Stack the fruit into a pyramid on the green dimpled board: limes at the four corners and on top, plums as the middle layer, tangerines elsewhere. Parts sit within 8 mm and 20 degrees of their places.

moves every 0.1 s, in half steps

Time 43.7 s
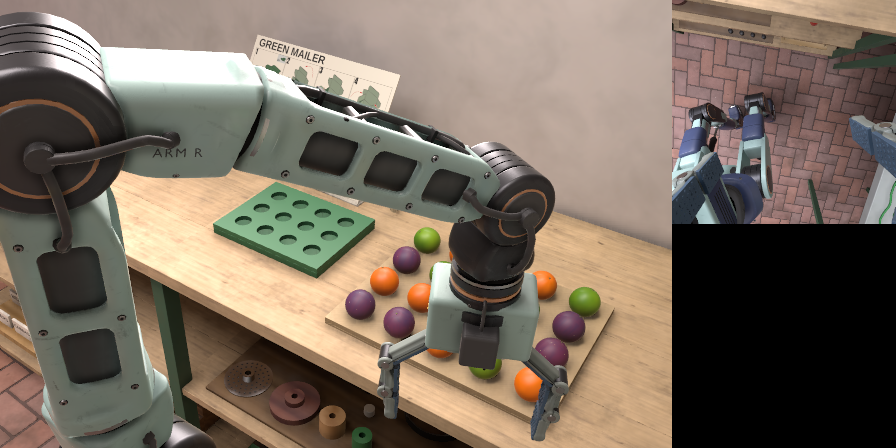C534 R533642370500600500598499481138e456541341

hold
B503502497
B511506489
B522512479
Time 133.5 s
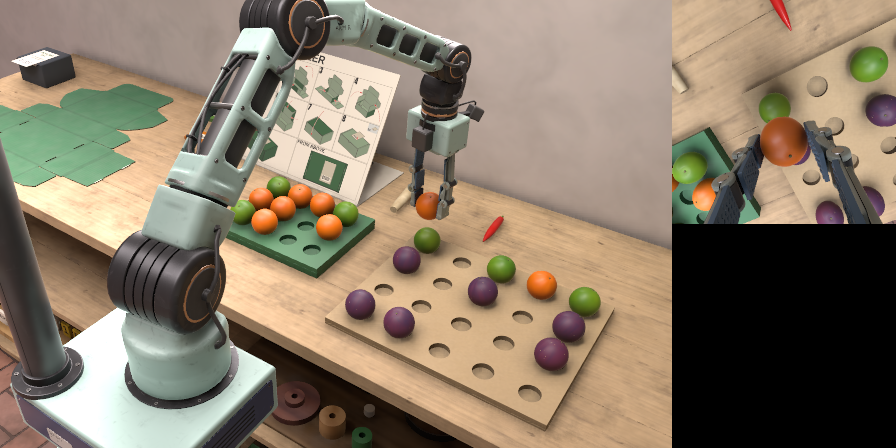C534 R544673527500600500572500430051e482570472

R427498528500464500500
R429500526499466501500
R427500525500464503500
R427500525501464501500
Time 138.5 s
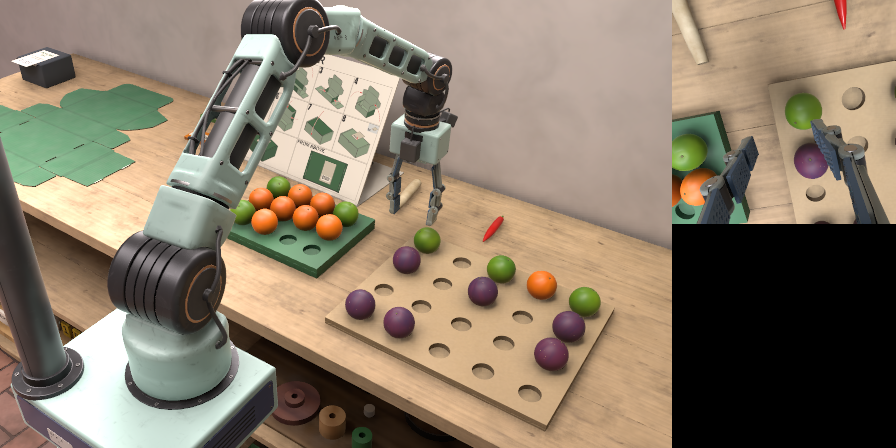C534 R541682532499600500584501446067e484575476

R542520487499512499500
R520512494
R507504498
hold
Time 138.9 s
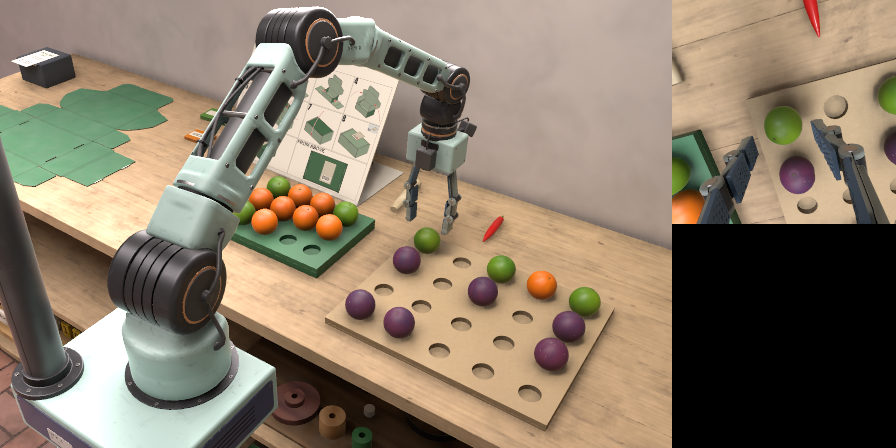C534 R547684531500600500581500442067e487579477

hold
hold
hold
R499500501
hold
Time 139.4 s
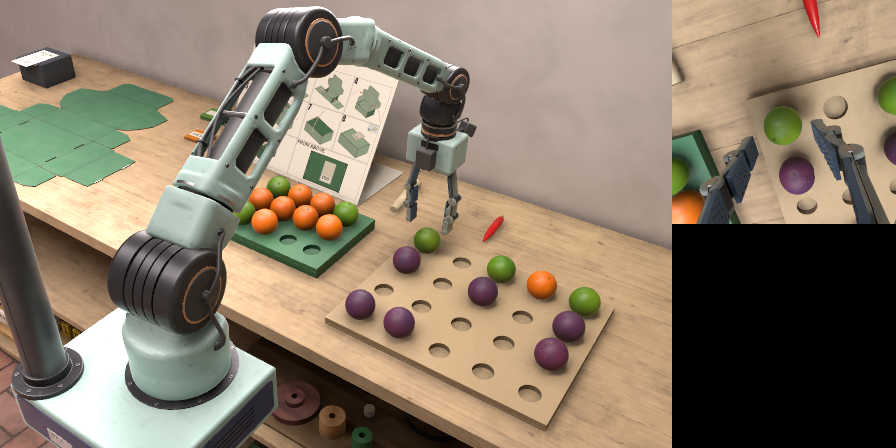C534 R547685531500600500581500442067e487579477

hold
hold
R499516501
R499532501
R499542501501500501500
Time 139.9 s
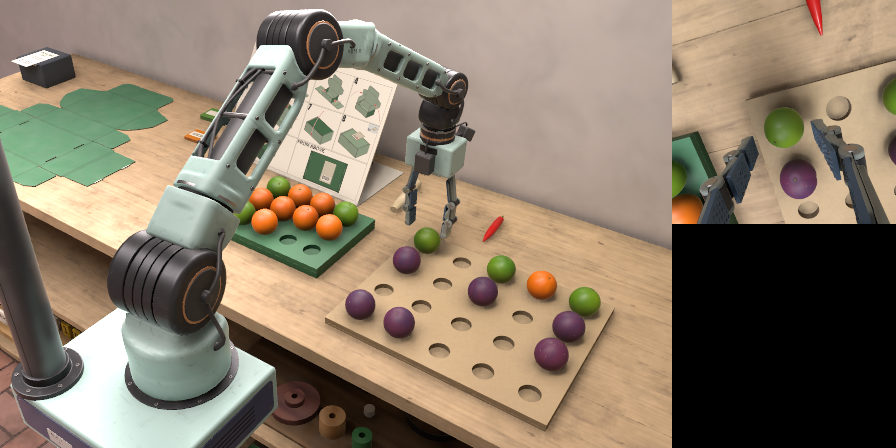C534 R546688531500600499581500442067e488580478

R500542503
R500536500
R500524500501500499493
R500514500
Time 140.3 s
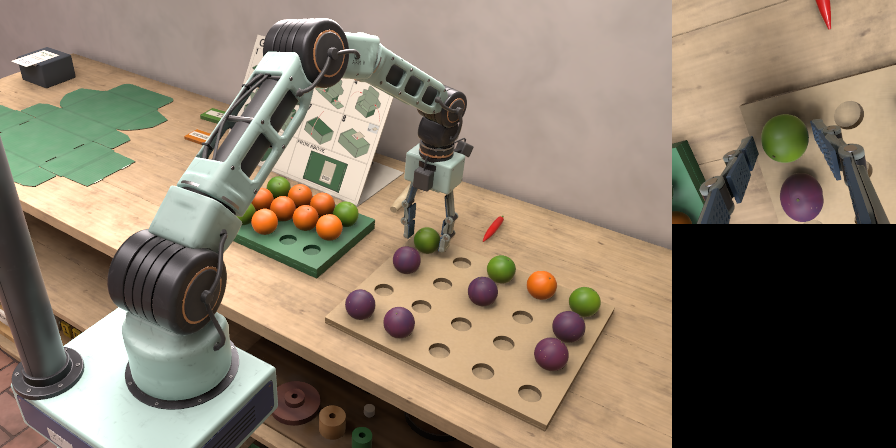C534 R546696531500600500581501442065e489583479

hold
R500502500
R501500499500500500488
hold
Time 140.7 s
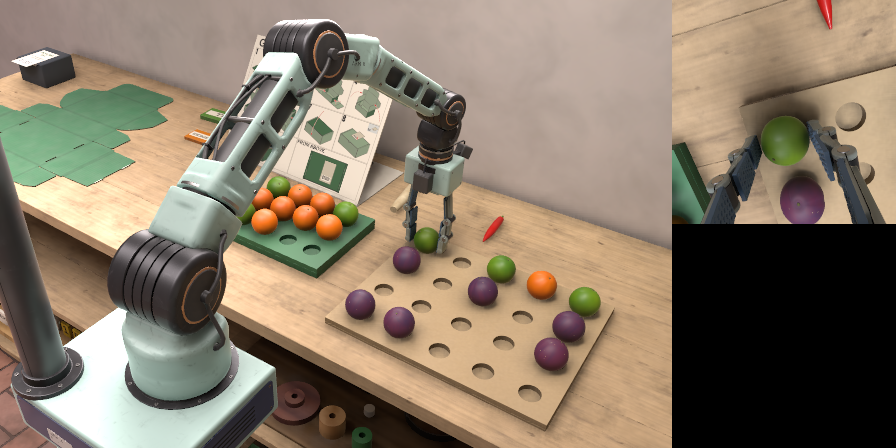C534 R547696531500600501581500442054e490583480

hold
hold
hold
hold
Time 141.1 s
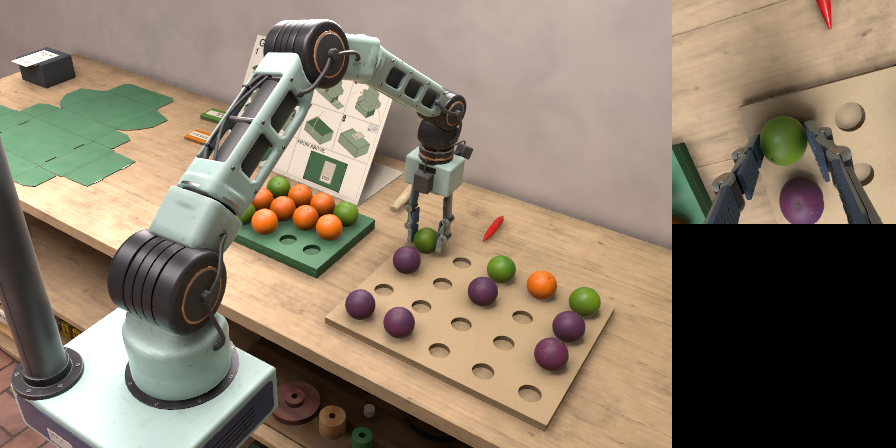C534 R547697531500600501581500442051e490583480

R500478500
R496454499
R479434499
R458428498500496500500
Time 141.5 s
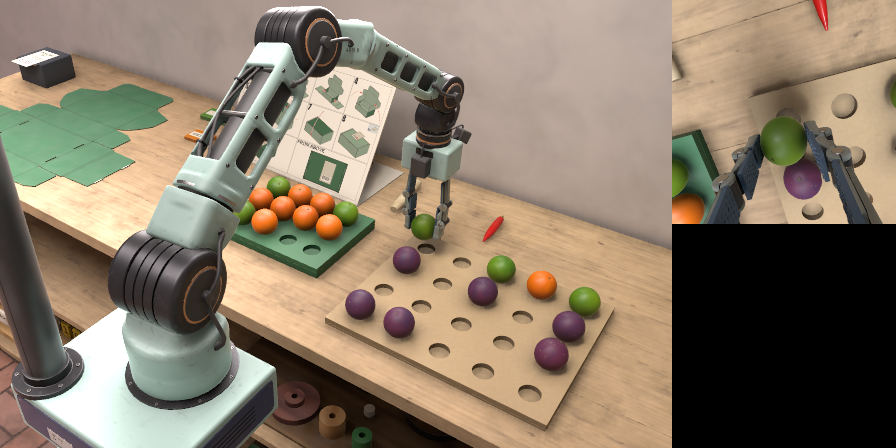C534 R544686531500600501582501442051e487578477

R429440496497490500500
R406462494497486500500
R395482495499484501500
R391494493499484501500
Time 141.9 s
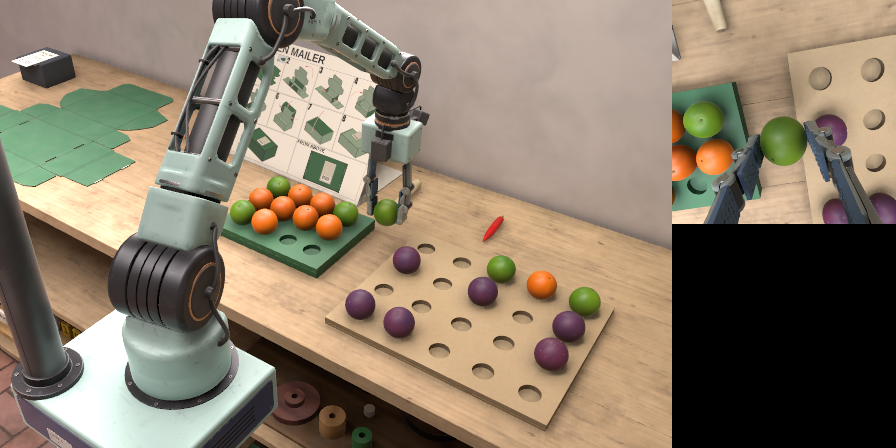C534 R523679530500600500587500451051e475566472

R392500492499484501500
R394504493499484501500
R395508495499486501500
R402512496500486500500
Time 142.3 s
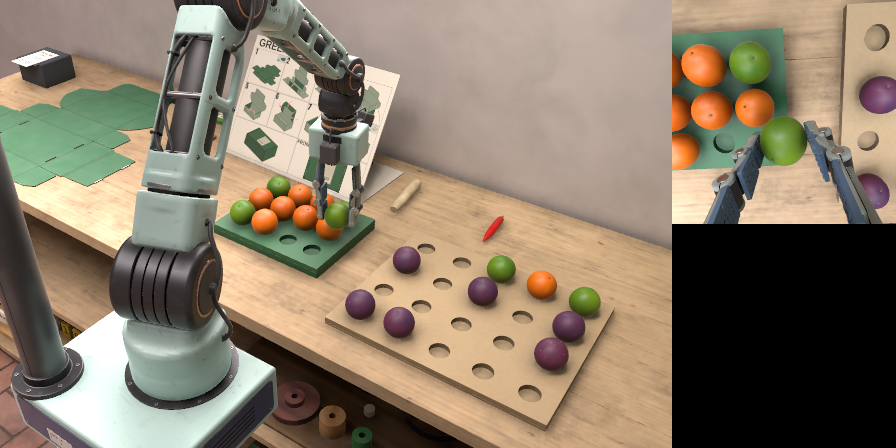C534 R499680528500600500592500462051e464559467

R422514495500490500500e463488495
R445512495499494501500
R472506498
hold
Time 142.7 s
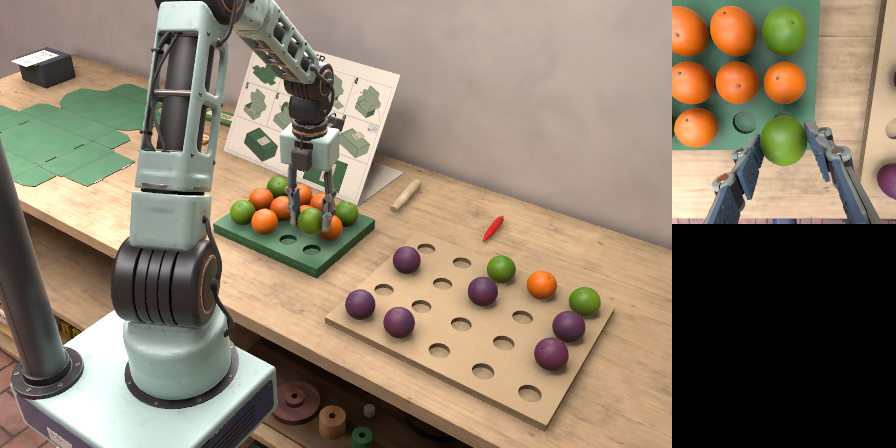C534 R489682528500600500594500466051e458557467

hold
hold
R500516500
R501530499
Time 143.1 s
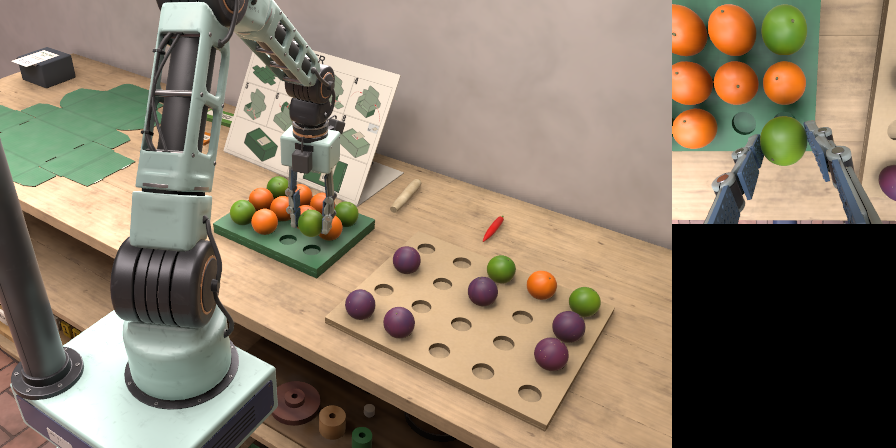C534 R489685527500600499594500466051e458558467

R501540499
R500542497
R500536500
R500524500
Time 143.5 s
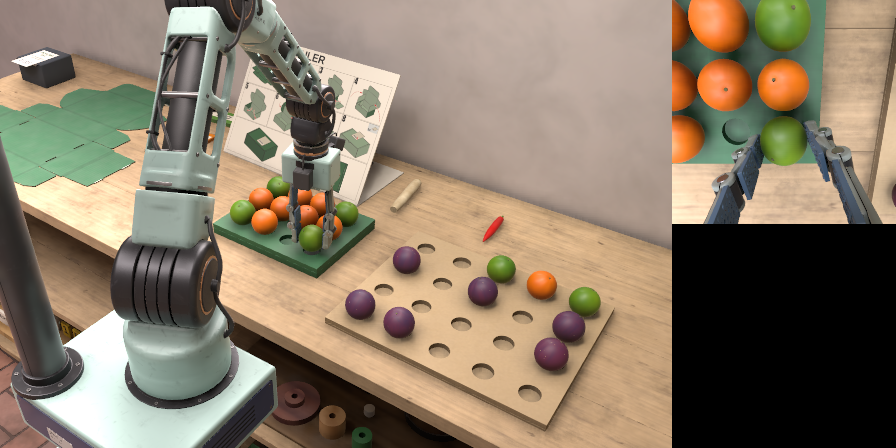C534 R489693527500600500594500466051e460561471

R500512500
R500506500501500501511
R500502500
R500500500500500500500
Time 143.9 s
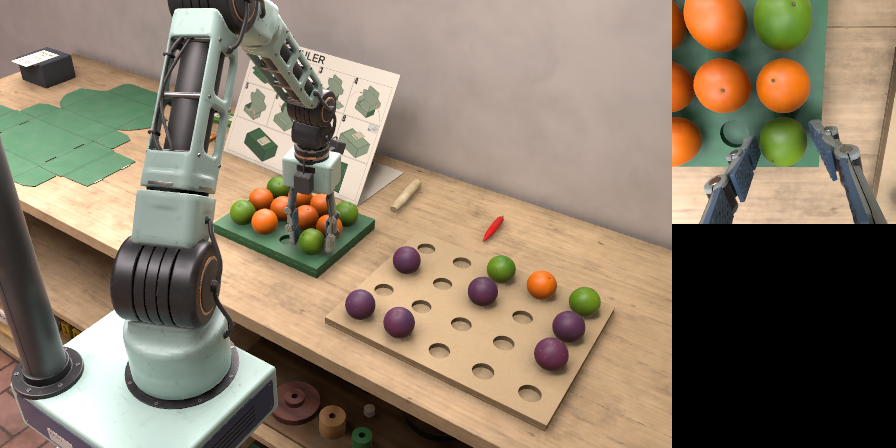C534 R489694527499600500594501466062e461562472

R500500500
hold
hold
hold
R500480500
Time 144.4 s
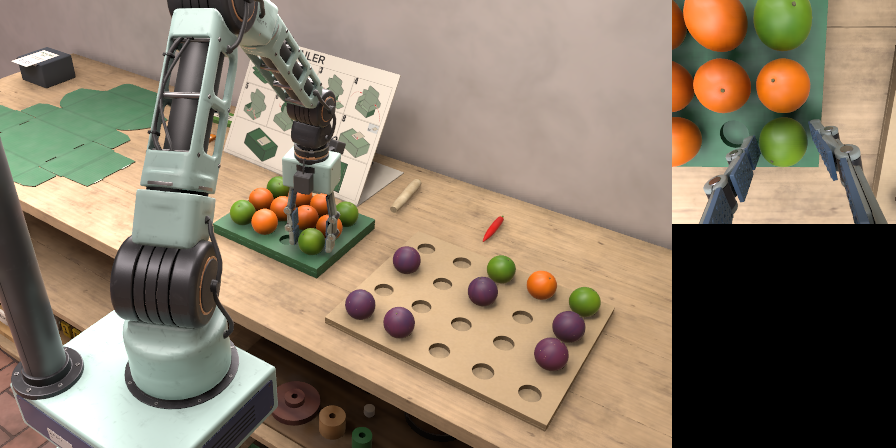C534 R489694527499600500594501466062e461562472

R501456499
R517438494500502500500
R537434490500504500500
R563444483500510500500
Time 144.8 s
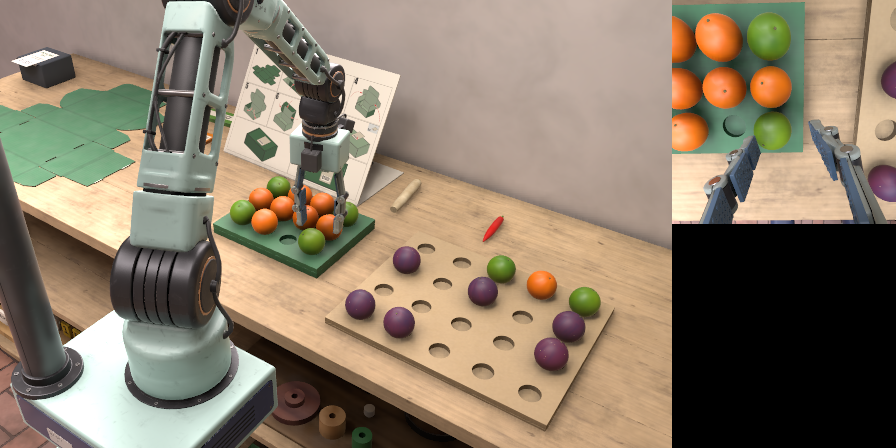C534 R495680526500600500593500463062e460557466

R583464476500516500505
R595482472500520500500
R601492472500522500500
R600498470500522500500
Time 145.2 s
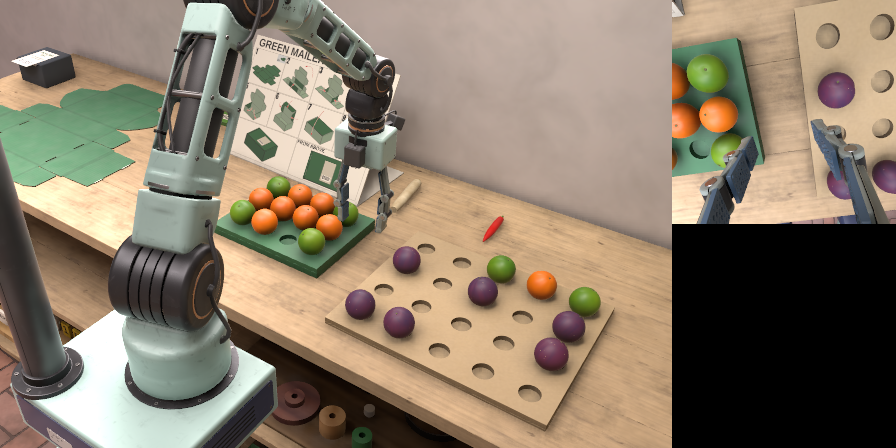C534 R516677519499600500586501450067e468557464

R598500472499522499500
R601500472499524499500
R601502472500524500500e541524512
R598502472501524499500
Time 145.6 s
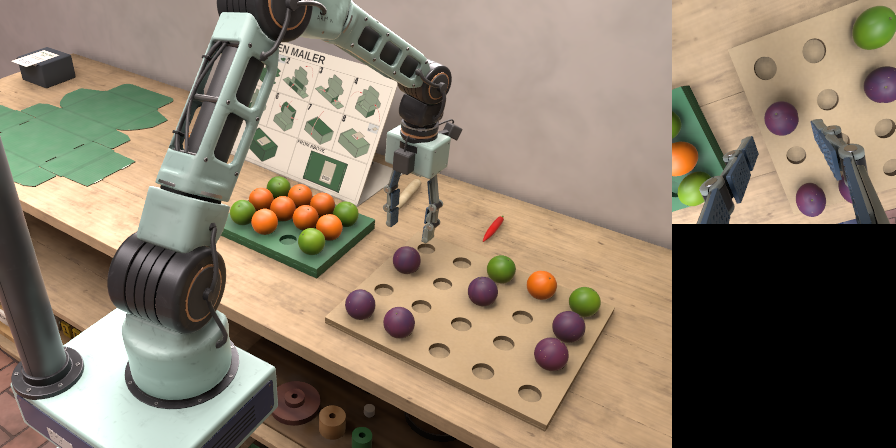C534 R538677513499600500576501435067e477562466

R600500470501524499500
R600500470500522500500
R601500472499522499500
R600502473500524497500
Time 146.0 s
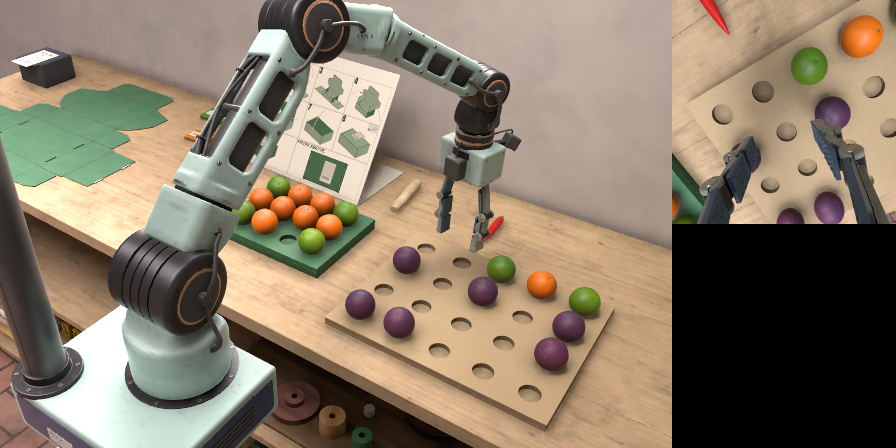C534 R560677506500600500563500422067e489569467

R598504472501524499500
R598508472501524499500
R600514470500522497500
R594520473501520499500
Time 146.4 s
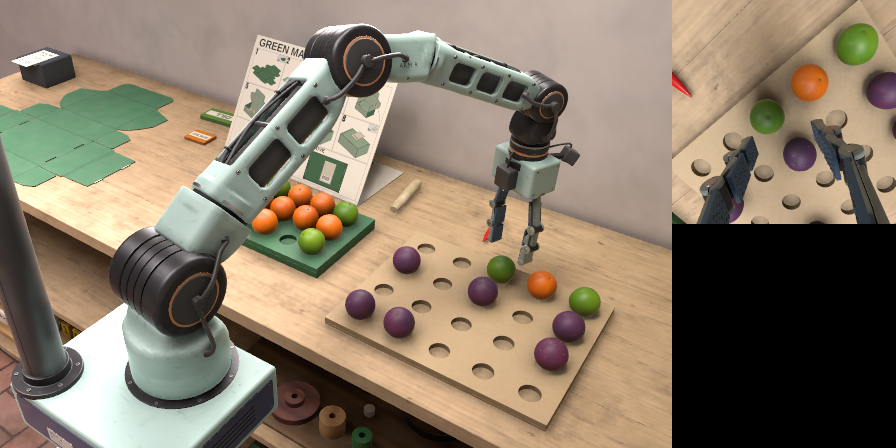C534 R582679500500600500548500413067e503581466

R588526473501518499500
R569526480500512500500
R548522487
R522512494500502497500
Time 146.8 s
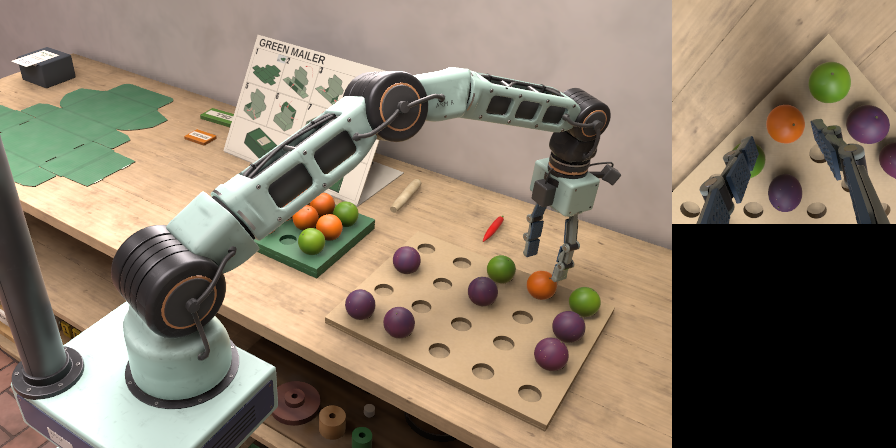C534 R595684496499600500542500409067e516595464

R507504498
hold
hold
hold
hold
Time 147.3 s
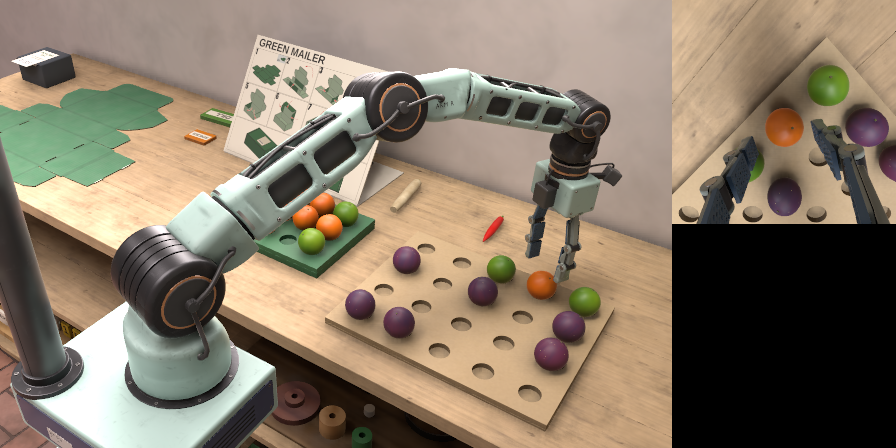C534 R596684496500600500541500409067e516596464

R500516500
R499532499
R499544499501500501500
R500544500
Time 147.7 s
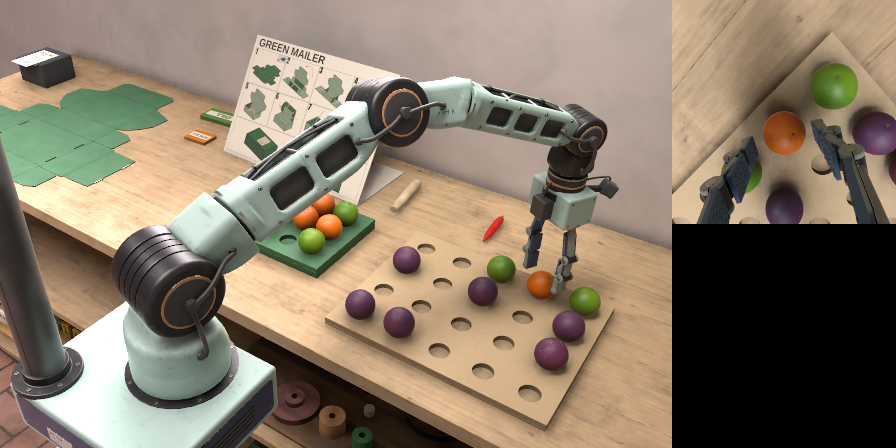C534 R595691496500600500541500409067e517598464

R500536500
R500526500500500500493
R500514500
R500508500
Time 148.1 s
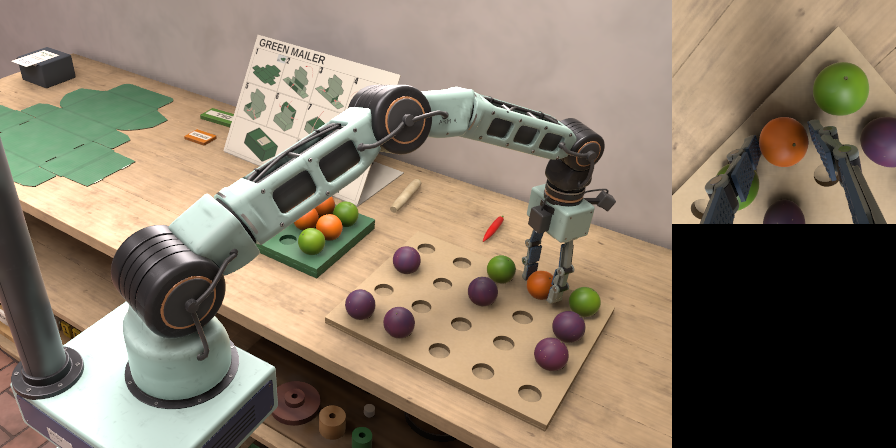C534 R595696496500600500541500409060e518601464

hold
hold
R500500500500500500488
hold
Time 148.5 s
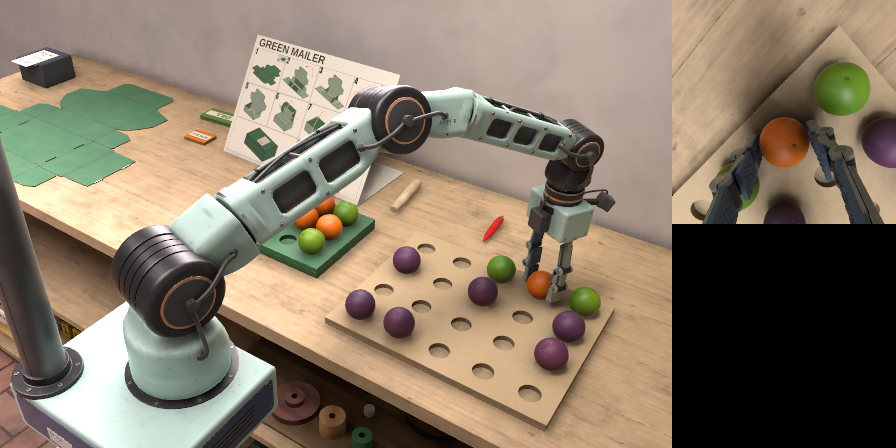C534 R595697496500600500541500409053e518601465

hold
hold
hold
hold
R500476500
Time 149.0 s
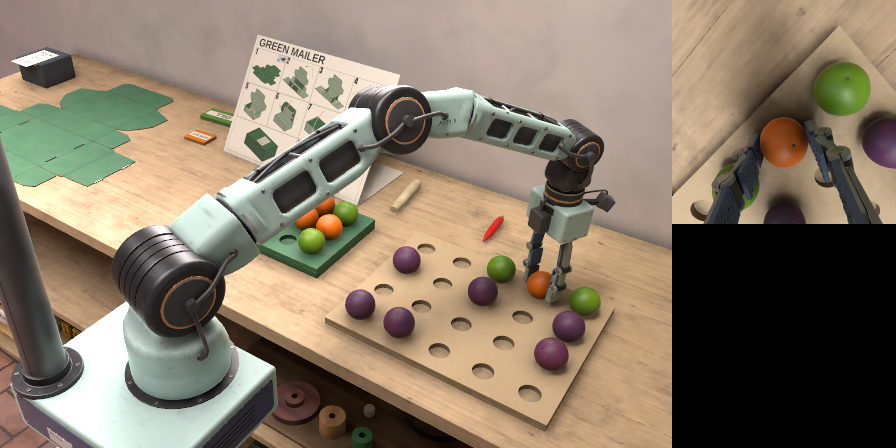C534 R595697496500600500541501409051e518601465

R499450499500498500500
R490422502500496500500
R476410508500492500500e469448504
R450418518500484500500
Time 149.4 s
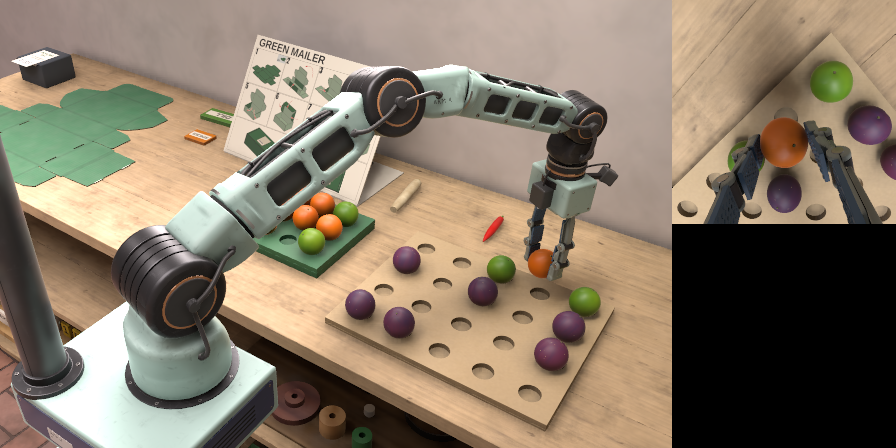C534 R593682496500600501544501410051e513592464

R423440526500476500500
R406462532500470500500
R399482534500466500500
R396494534497466500500
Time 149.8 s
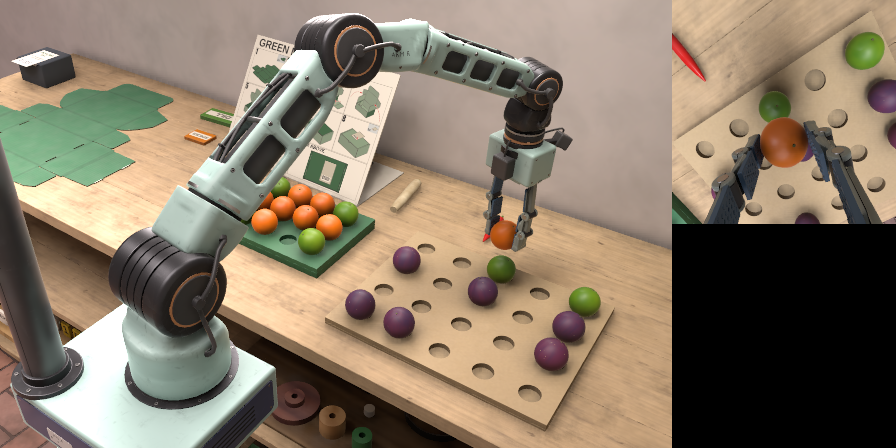C534 R574673503500600501563501422051e498575465

R398498533497466500500
R396500534499466501500
R395500536500466503500
R396498534500466503500
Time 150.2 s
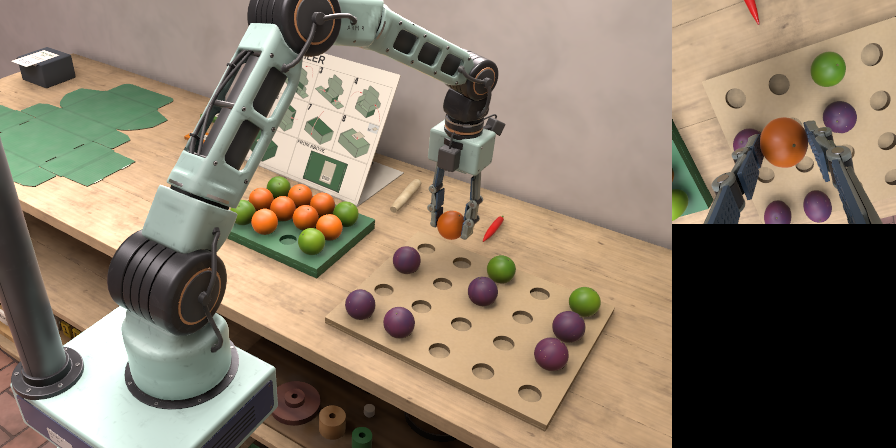C534 R551673511500600500581500441051e485565465

R396500534500464500500
R396500534500466500500
R398500536499466501500
R399498534499466501500
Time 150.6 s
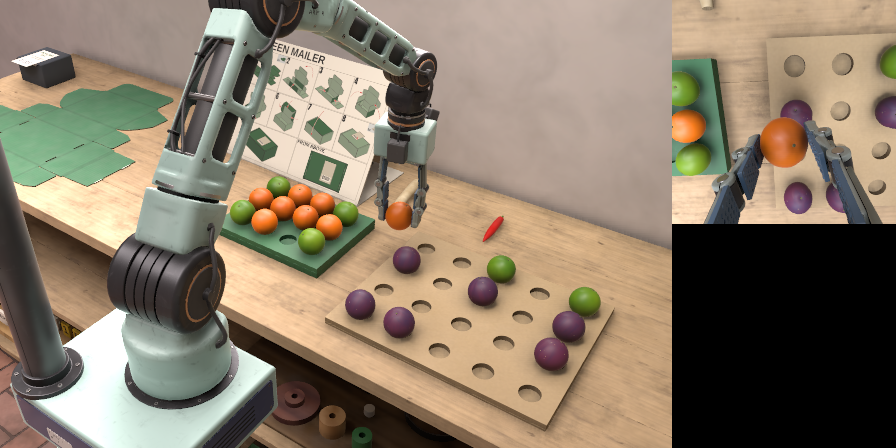C534 R528673518501600500594500465051e474559463

R395500536499466501500
R393500534500466500500
R396504534501466501500
R398510533501466501500e463496507
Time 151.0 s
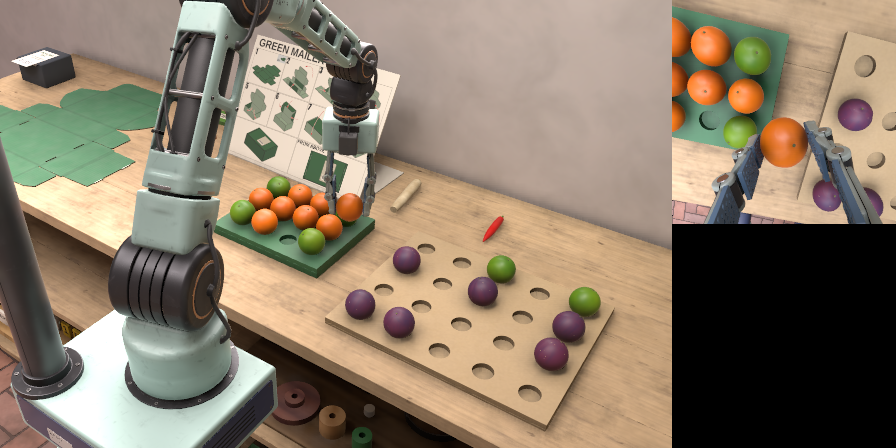C534 R505673526501600501600499490051e466556462

R398516533499466501500
R402524534499470501500
R410534531500474500500
R430534522500482500500
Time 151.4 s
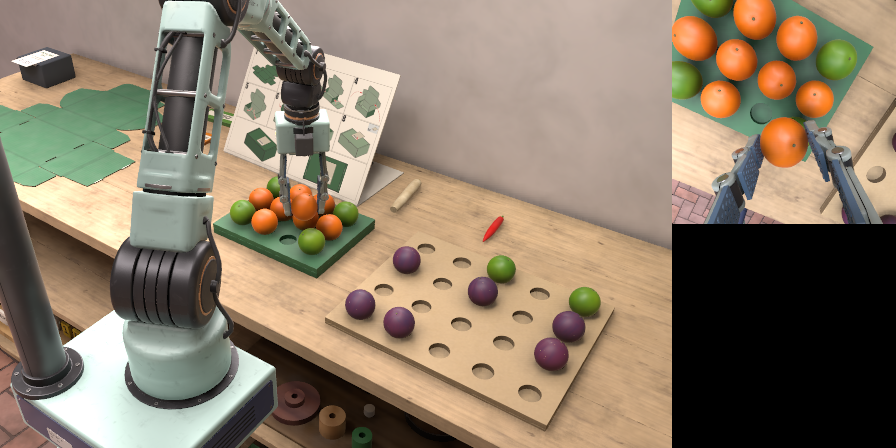C534 R483679533501600500599499514051e459557466

R451528514501492501500
R479516508501498501500
R494504503
hold
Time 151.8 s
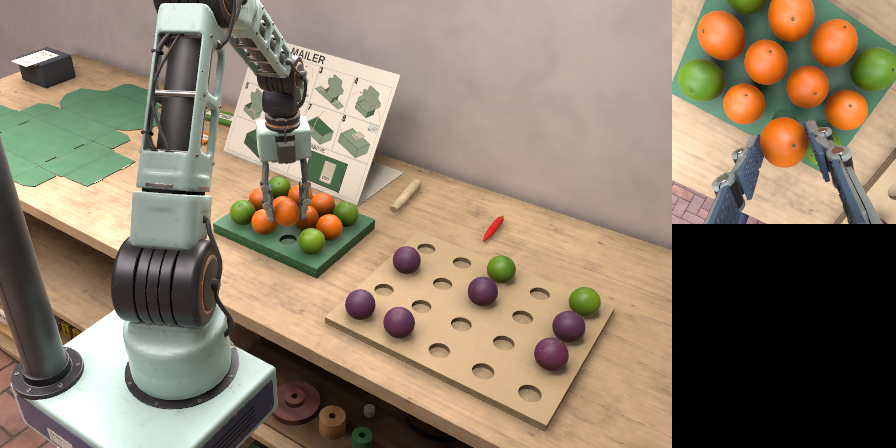C534 R477683535501600500598499518051e457559469

hold
R501514501
R502530504499500501500
R502540504
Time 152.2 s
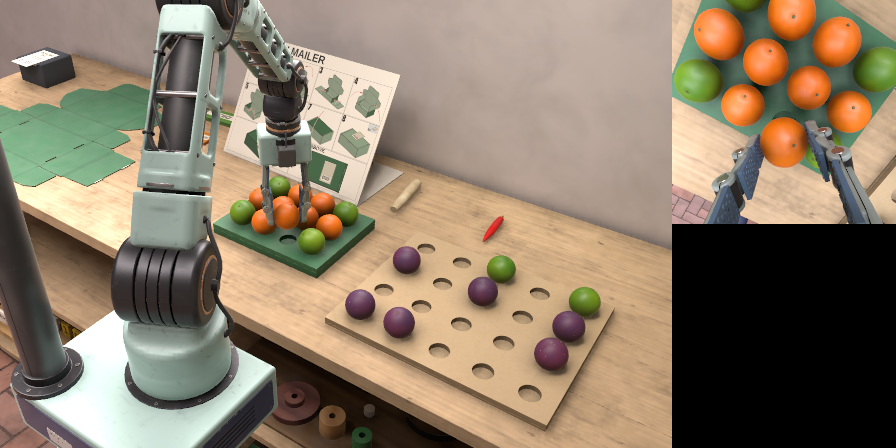C534 R477686536500600500598500518051e457560471

R500542503
R500534500
R500524500
R500514500
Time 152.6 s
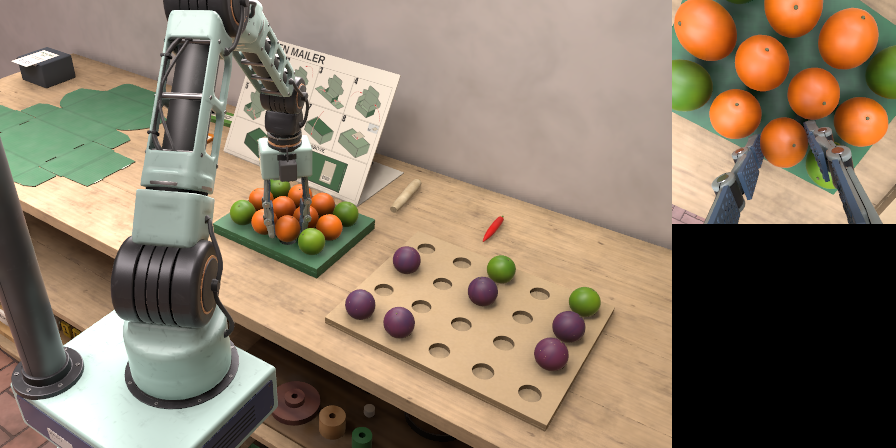C534 R477693536500600500598500518051e458564475

R501506499500500500511
hold
R500500500
hold
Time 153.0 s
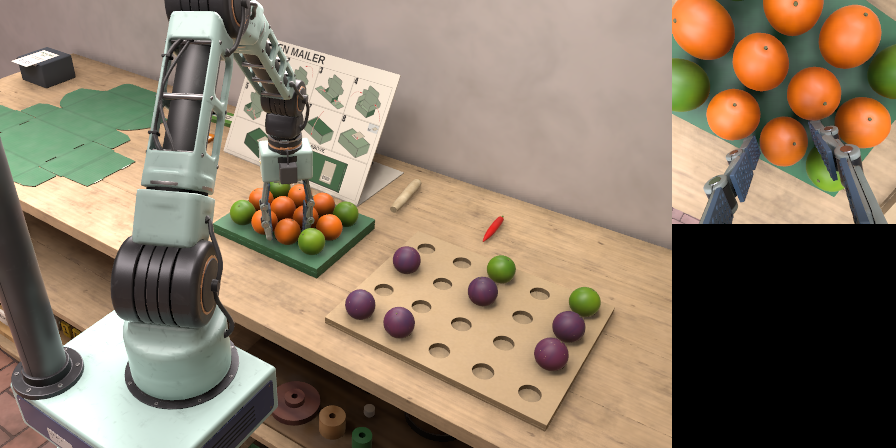C534 R477694536500600500598500518062e459564475

hold
hold
R500478500
R501456499
R510440487500504500500
